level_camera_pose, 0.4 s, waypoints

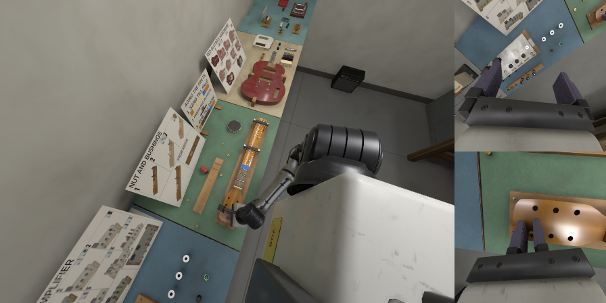R 16 822 38, -47 88 5, 11 0 99, 14. L -261 356 -362, -18 95 25, 93 8 36, 94. Base. Head -69 66. Camera 890, 0 91 41, 100 0 0
R504705260453588505511500599014 L435589160482595525593508536094 B500500500 E500500

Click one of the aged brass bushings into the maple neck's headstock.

R504705260453588505511500599029
